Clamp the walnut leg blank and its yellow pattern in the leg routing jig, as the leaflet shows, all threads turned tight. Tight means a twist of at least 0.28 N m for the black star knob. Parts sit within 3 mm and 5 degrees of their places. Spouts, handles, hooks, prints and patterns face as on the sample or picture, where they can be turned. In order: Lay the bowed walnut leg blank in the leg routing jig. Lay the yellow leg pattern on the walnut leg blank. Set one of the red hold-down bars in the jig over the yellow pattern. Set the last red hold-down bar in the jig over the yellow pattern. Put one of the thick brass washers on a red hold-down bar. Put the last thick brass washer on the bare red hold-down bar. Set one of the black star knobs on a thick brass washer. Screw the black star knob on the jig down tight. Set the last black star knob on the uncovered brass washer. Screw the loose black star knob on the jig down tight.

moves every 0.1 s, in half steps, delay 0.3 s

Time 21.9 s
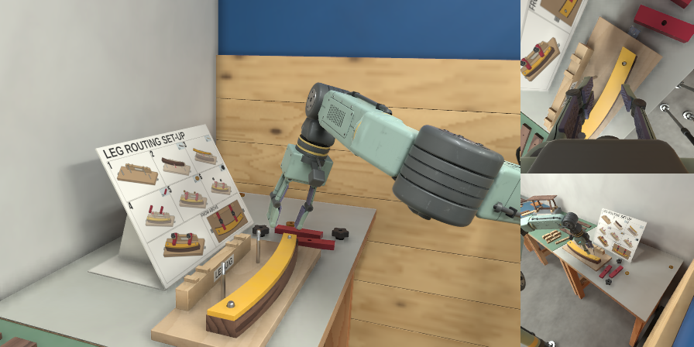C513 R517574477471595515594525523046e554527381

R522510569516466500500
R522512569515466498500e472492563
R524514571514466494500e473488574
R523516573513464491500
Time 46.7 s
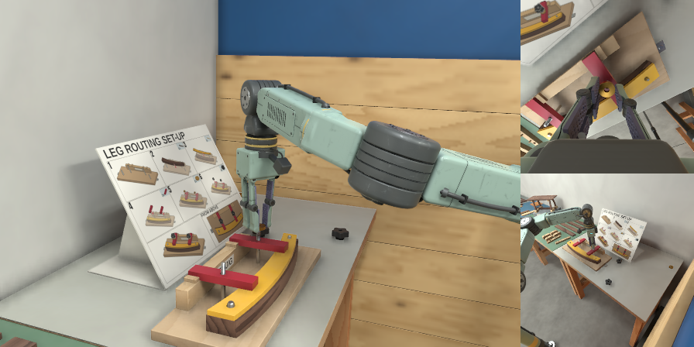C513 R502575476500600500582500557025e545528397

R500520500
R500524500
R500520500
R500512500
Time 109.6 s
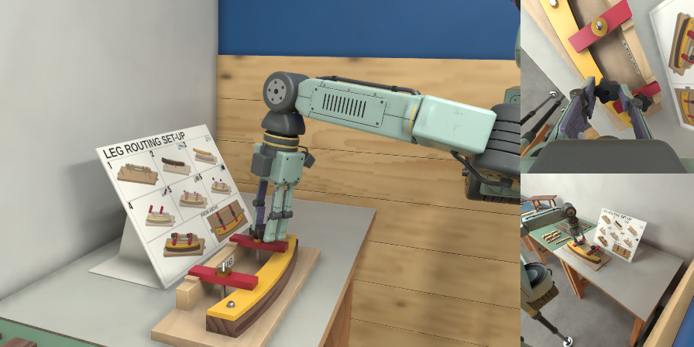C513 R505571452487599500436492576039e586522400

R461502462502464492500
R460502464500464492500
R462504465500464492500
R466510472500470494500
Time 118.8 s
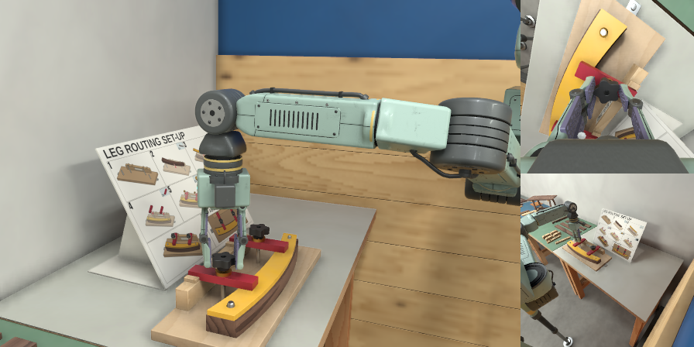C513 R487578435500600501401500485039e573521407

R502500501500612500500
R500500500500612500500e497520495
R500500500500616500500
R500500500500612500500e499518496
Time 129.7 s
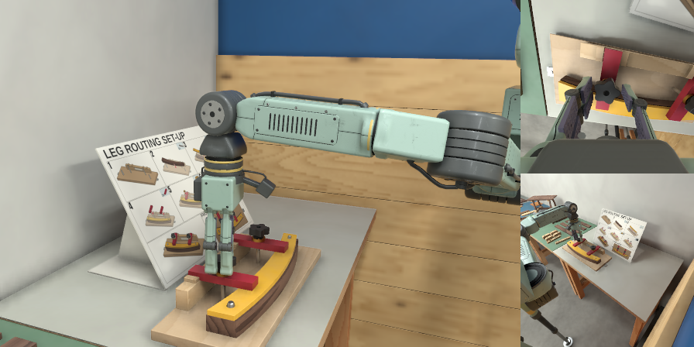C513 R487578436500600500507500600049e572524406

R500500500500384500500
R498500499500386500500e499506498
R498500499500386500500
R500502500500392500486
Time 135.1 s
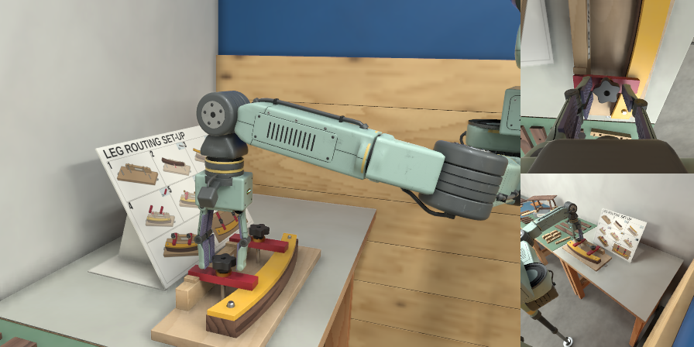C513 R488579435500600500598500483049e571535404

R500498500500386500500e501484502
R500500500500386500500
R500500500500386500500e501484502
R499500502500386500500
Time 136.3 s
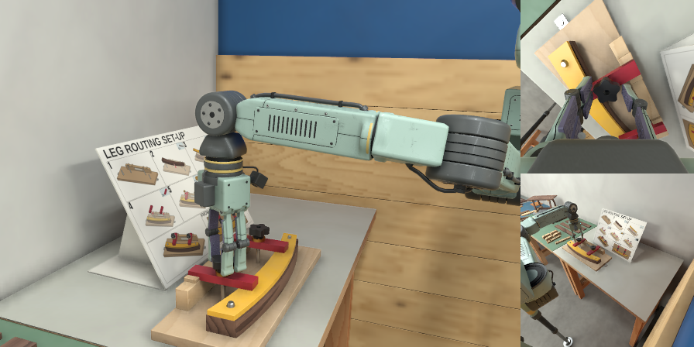C513 R487579435501600500431500573049e572525406

R500502500500428500500
R500500500500468500500e503488503
R500498500500490500500
hold
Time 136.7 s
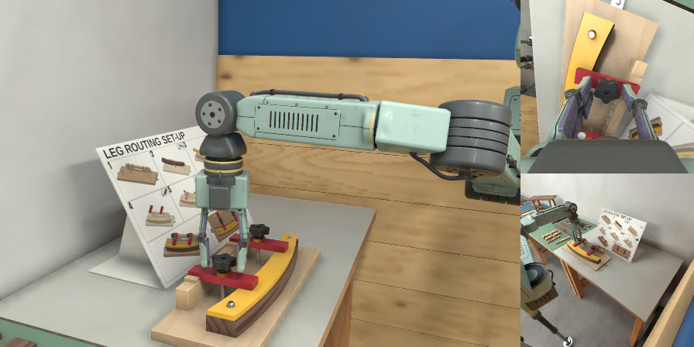C513 R487579435500600500400500498049e573521407

hold
R500498500500546500500
R500498500500594500500e500518494
R502498501500612500500
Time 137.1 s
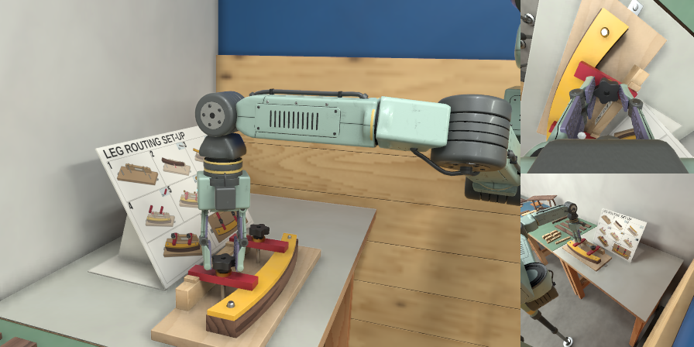C513 R487579435500600500401500483039e573520408

R502498501500614500500e497518495
R502498501500612500500
R502498501500612500500e497518495
R502498501500612500500
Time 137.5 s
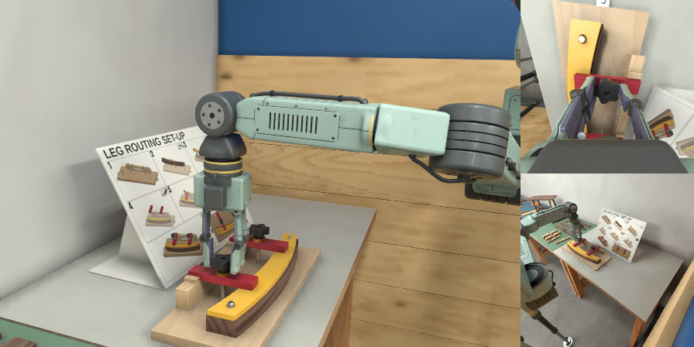C513 R487579436500600500407500536039e573523407

R502498501502614501500e499516496
R500498500502612501500
R500498500502614501500e499514498
R502498501502616501500
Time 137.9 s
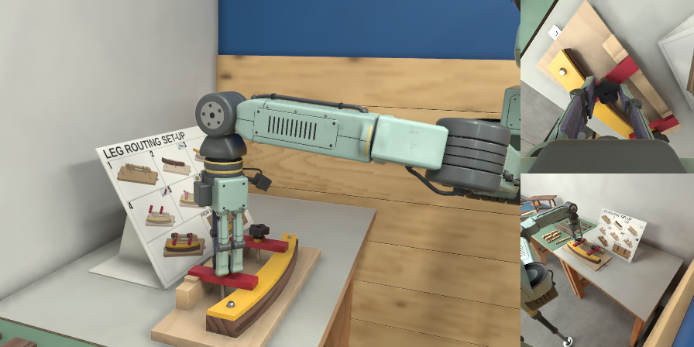C513 R487579436500600500464500593039e572527406

R502498501502612501500e499512498
R502498501502612501500
R500498500501614498500e498512499
R500498500501616498500
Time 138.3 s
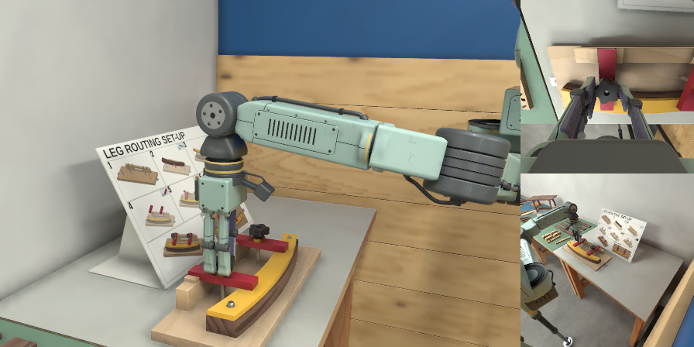C513 R487579435500600500544500590039e572531405

R500498500502614499500e498510499
R500498500501612498500
R500498500501614498500e498506501
R500498500501614498500
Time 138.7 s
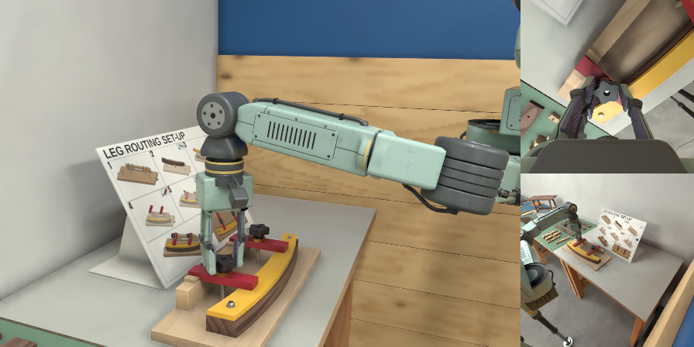C513 R487579435500600500596500527038e571534405

R500498500501614498500e498506501
R500498500501616498500
R500498500500610500500
R502498501500572500500e498506499
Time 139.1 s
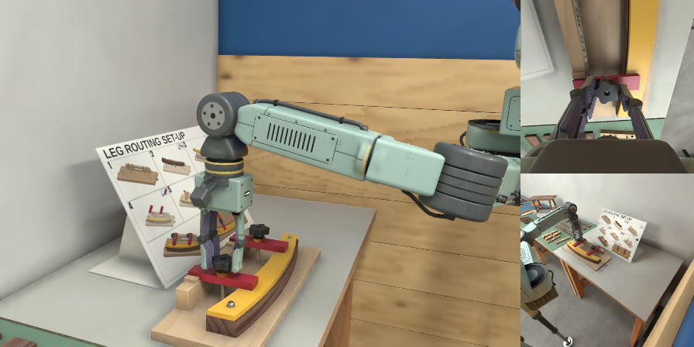C513 R487579435500600500586500448039e571536404

hold
R506496502500510500500
hold
R506496502501506498514
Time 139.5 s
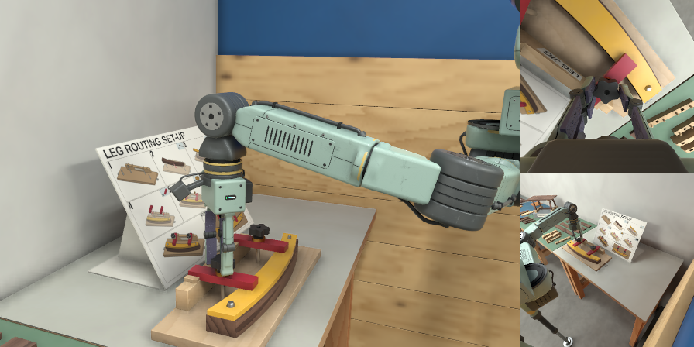C513 R487579435500600500534500406039e570538405

hold
R504498499501502498500
hold
hold
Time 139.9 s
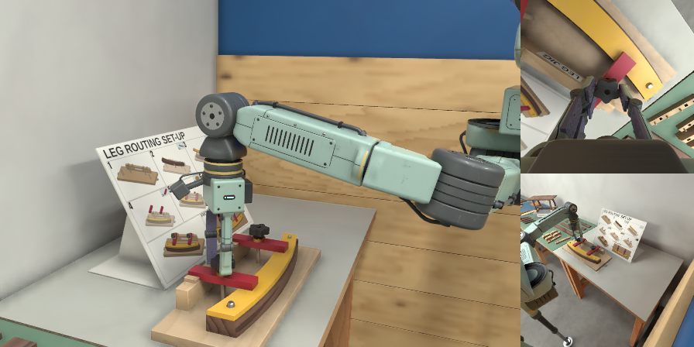C513 R487579435499600500530500405040e570538404

hold
hold
R499490502e501484502
R499476502499500502500e505466504
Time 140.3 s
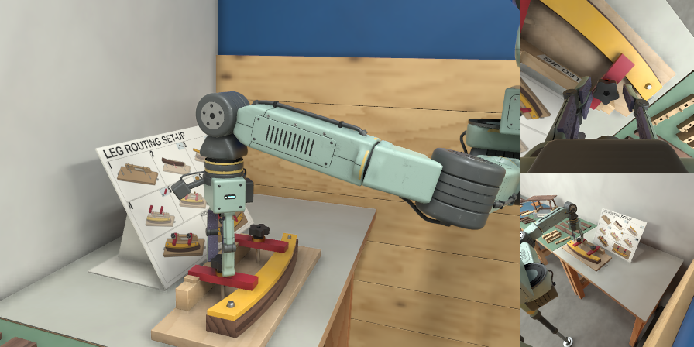C513 R488579435500600500530500404052e570538404

R506452502498500506500e519450499
R513436504497500512523e527454493
R521424506494500521500e544458483
R527424508492500529500e556466476
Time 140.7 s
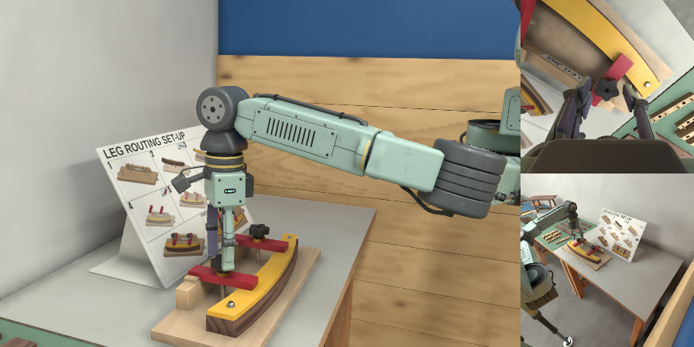C513 R488576435499600500530500404052e570534405

R525438507493500525500e552474479
R519460505495500517500
R508480502497500510500
hold
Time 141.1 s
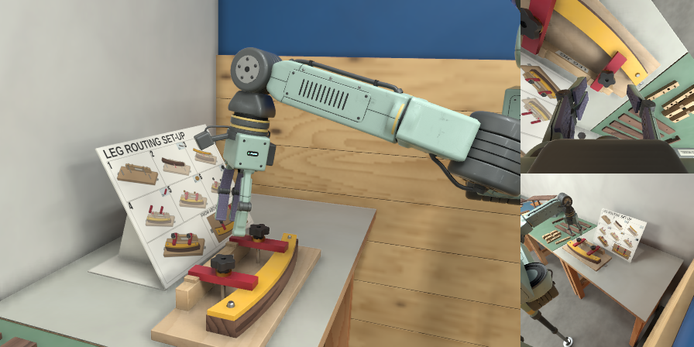C513 R492560437483598495530500404070e579525402

hold
hold
hold
hold
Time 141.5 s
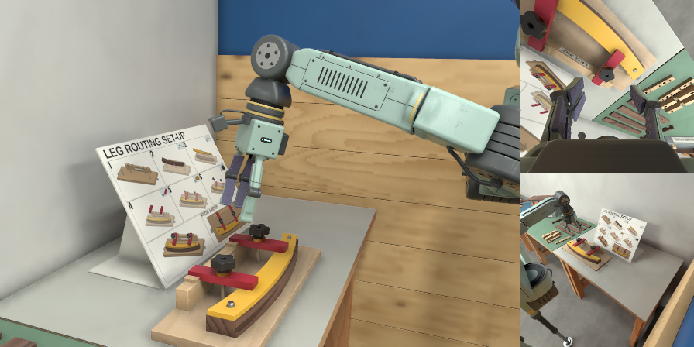C513 R494556437477597493530500404075e584523400

hold
hold
hold
hold
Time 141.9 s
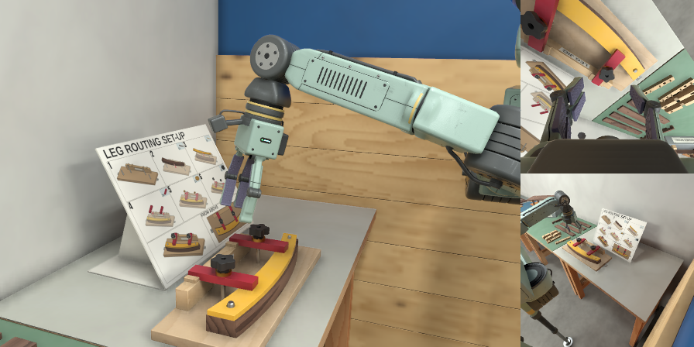C513 R494556437477597493530500404075e584523400

hold
hold
hold
hold
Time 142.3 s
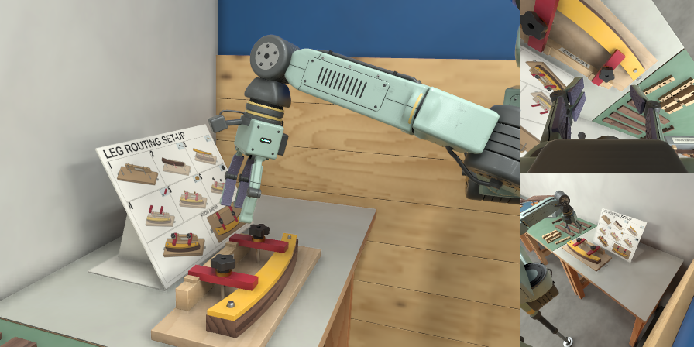C513 R494556437477597493530500404075e584523400

done
